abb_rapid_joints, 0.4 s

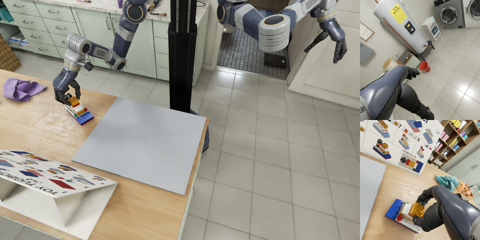R joints 80 31 -50 113 14 -95 21, 404 -461 98, 2 -1 -100, 75 -66 2, 26, tips 14 26 124, 23 66 125, 6 67 125, -10 44 55, -22 41 51. L joints 22 99 73 106 -67 -95 -73, 241 590 260, 0 0 -100, -62 -78 0, 96, tips 15 12 123, 21 -106 124, 4 -106 125, -13 -107 122, -28 -104 102. Torso joints 589. Base. Camera 1008 10 702, -65 0 -76, -3 100 2
T_ROB_R: MoveAbsJ [80.0,31.2,-49.5,113.4,14.4,-95.3,21.0], vmax, fine, tool0;
T_ROB_R: g_MoveTo 25.9;
T_ROB_R: Set_thumb [14.2,25.6,123.8];
T_ROB_R: Set_index [23.4,66.3,125.0];
T_ROB_R: Set_middle [6.1,66.6,124.6];
T_ROB_R: Set_ring [-9.7,43.5,55.5];
T_ROB_R: Set_little [-22.1,41.5,50.7];
T_ROB_L: MoveAbsJ [21.5,99.2,72.7,106.5,-67.3,-94.8,-73.5], vmax, fine, tool0;
T_ROB_L: g_MoveTo 96.0;
T_ROB_L: Set_thumb [15.1,12.0,123.1];
T_ROB_L: Set_index [21.1,-105.7,124.2];
T_ROB_L: Set_middle [4.0,-106.2,125.3];
T_ROB_L: Set_ring [-12.5,-106.9,121.5];
T_ROB_L: Set_little [-28.1,-104.4,102.2];
Set_torso [588.8];
Set_base [0.0,0.0,0.0];

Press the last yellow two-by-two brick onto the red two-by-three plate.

T_ROB_R: MoveAbsJ [80.7,28.9,-50.5,112.4,13.0,-93.1,20.1], vmax, fine, tool0;
T_ROB_R: g_MoveTo 11.1;
T_ROB_R: Set_thumb [16.0,48.6,116.9];
T_ROB_R: Set_index [21.7,54.6,122.2];
T_ROB_R: Set_middle [5.6,55.6,120.7];
T_ROB_R: Set_ring [-9.9,42.9,55.6];
T_ROB_R: Set_little [-21.8,41.5,50.6];
T_ROB_L: MoveAbsJ [21.1,99.2,72.4,106.6,-67.4,-94.7,-73.2], vmax, fine, tool0;
Set_base [0.0,-0.1,0.0];
